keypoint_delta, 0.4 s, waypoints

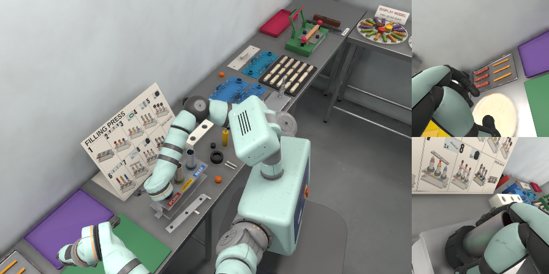R -154 1063 691, 0 100 3, 9 -3 100, 61, tips 12 2 104, 20 76 105, 5 76 106. L -319 846 327, 0 100 0, 99 0 -11, 21, tips 14 -16 90, 14 -62 92, 5 -37 63. Base. Camera 1181, 0 75 67, 100 0 0

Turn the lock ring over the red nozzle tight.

R502501502560500513432501480t500500500i500500500m500500500 L500500500495500501504500500t500500501m500500500 B500500500
